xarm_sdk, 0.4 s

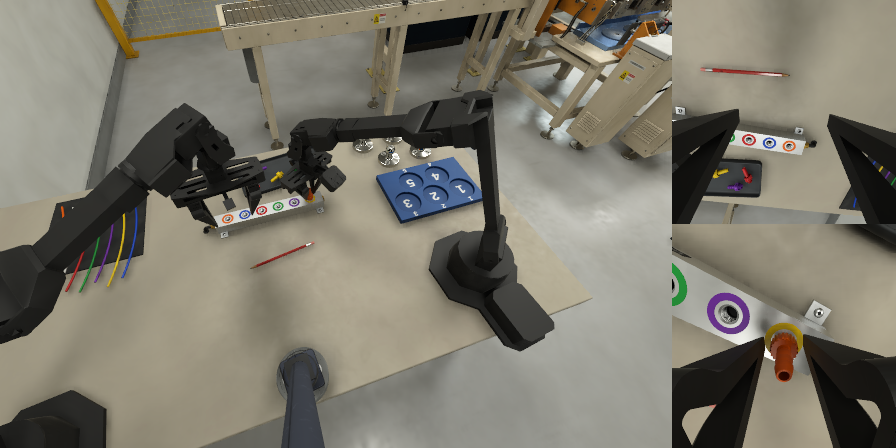R 415 -170 49, 0 0 -100, 44 -90 0, 29. L 290 23 211, 0 4 -100, -6 100 4, 66. Camera -94 -29 657, 52 -23 -82, -40 -92 0
right.set_servo_cartesian([414.9, -170.4, 49.2, -180.0, 0.2, 26.0])
right.set_gripper_position(368)
left.set_servo_cartesian([290.2, 22.5, 210.7, 177.9, 0.4, -176.7])
left.set_gripper_position(850)

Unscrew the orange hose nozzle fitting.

right.set_servo_cartesian([415.3, -170.1, 48.9, -179.9, 0.0, 5.6])
right.set_gripper_position(364)
left.set_servo_cartesian([290.2, 22.8, 210.8, 177.9, 0.4, -176.7])
